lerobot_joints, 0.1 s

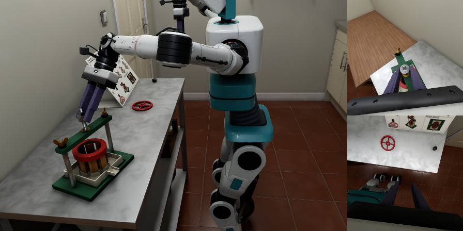R joints 123 64 -80 123 126 -113 68, 295 -265 303, 0 0 -100, 0 -100 0, 44. L joints 129 56 -125 105 71 -91 102, 524 443 230, 33 54 -77, 85 -53 0, 31. Torso joints 383. Base. Camera 75 1197 641, 17 -87 -46, -98 -16 -7
{"right_j1.pos": 122.8, "right_j2.pos": 63.9, "right_j3.pos": -80.3, "right_j4.pos": 123.0, "right_j5.pos": 125.8, "right_j6.pos": -113.0, "right_j7.pos": 67.8, "right_grip.pos": 34, "left_j1.pos": 129.1, "left_j2.pos": 56.1, "left_j3.pos": -124.9, "left_j4.pos": 105.5, "left_j5.pos": 71.0, "left_j6.pos": -91.5, "left_j7.pos": 101.7, "left_grip.pos": 24, "t1.pos": 382.6, "forward.pos": 0.0, "left.pos": 0.0, "turn_left.pos": 0.0}

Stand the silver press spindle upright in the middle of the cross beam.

{"right_j1.pos": 122.8, "right_j2.pos": 63.9, "right_j3.pos": -80.3, "right_j4.pos": 123.0, "right_j5.pos": 125.8, "right_j6.pos": -113.0, "right_j7.pos": 67.8, "right_grip.pos": 34, "left_j1.pos": 128.5, "left_j2.pos": 56.2, "left_j3.pos": -125.0, "left_j4.pos": 105.8, "left_j5.pos": 70.4, "left_j6.pos": -91.1, "left_j7.pos": 102.2, "left_grip.pos": 16, "t1.pos": 382.6, "forward.pos": 0.0, "left.pos": 0.0, "turn_left.pos": 0.0}
